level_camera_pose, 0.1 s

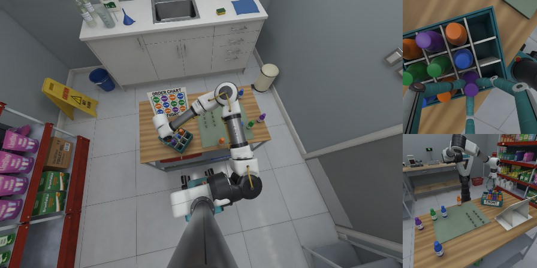R -211 937 315, 2 100 -2, 21 -2 -98, 20, tips 0 -15 198, 16 9 199, -14 8 199. Base. Camera 1854, 0 93 37, 100 0 0
R447734329502600498521498402020t500500500i500500500m500500500 B500500500

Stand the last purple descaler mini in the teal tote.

R447736329501600498521498402005t500511496i481491493m519492493
